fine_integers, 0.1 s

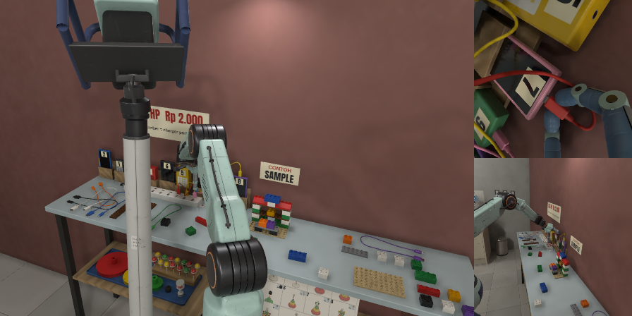R 742 264 162, 81 -7 -59, 58 -11 81, 71, tips 0 -105 129, 12 5 138, -12 6 135. Base. Camera -644 -75 829, 91 12 -39, 14 -99 4
74170,26376,16163,17676,15289,8298,7141,0,-10486,12933,1173,518,13763,-1212,579,13510,0,0,0

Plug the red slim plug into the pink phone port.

74204,26289,15842,17686,15326,8251,5607,0,-10614,12822,264,157,13212,-451,279,13056,-1,-1,0
